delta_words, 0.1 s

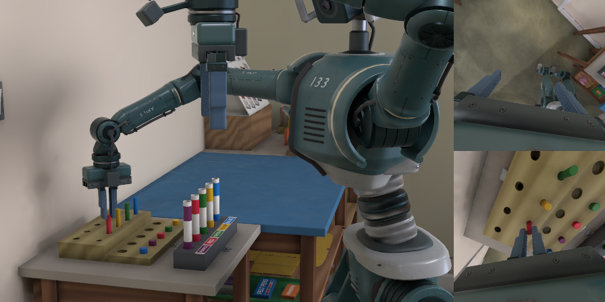R -298 476 1645, 0 100 0, 87 0 50, 11. L -20 127 914, 0 100 0, -12 0 99, 110. Base. Camera 563, 0 19 98, 100 1 0

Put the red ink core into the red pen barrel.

R up 15 close 4 B500500500
